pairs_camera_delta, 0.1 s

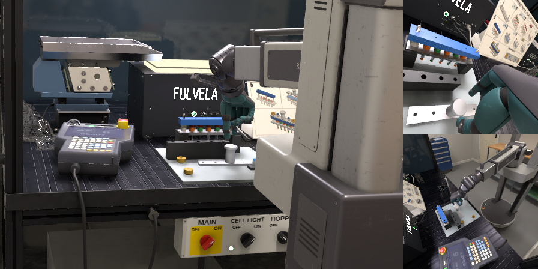R 78 -5 1794, -5 97 23, 37 -19 91, 24, tips 15 18 122, 15 77 123, 6 37 87, -9 31 78, -18 33 70. Base. Camera 509, 6 -97 -23

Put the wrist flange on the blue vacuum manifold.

position x=+1 y=+0 z=+1 rotation rx=+0.9 ry=-9.4 rz=-1.7 grip=+1 thumb thumb_x=+0 thumb_y=+0 thumb_z=+0 index index_x=+0 index_y=+0 index_z=+0 middle middle_x=+0 middle_y=+0 middle_z=+0 ring ring_x=+0 ring_y=+0 ring_z=-1 little little_x=+0 little_y=+0 little_z=+1
